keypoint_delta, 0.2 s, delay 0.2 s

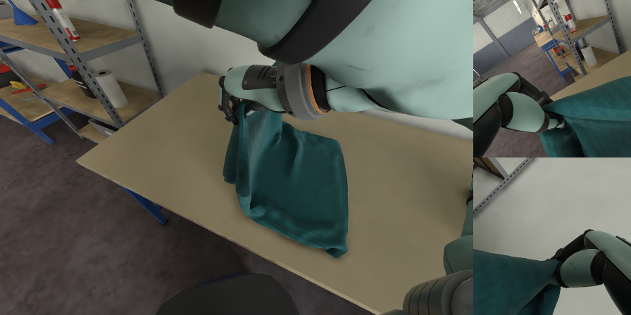R 171 160 565, -33 70 63, -24 -71 66, 0, tips 13 36 105, 19 44 106, 3 39 106. L 10 158 214, -12 92 38, 91 25 -33, 0, tips 12 -37 105, 19 -43 106, 3 -38 105. Base. Head -12 38. Camera 466, 4 78 62, 100 -5 0

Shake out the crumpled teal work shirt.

R494534506500504495497505494t505538477i495472485m502488492 L499536507494503488486500491t506465478i495526484m502513492 B500500500
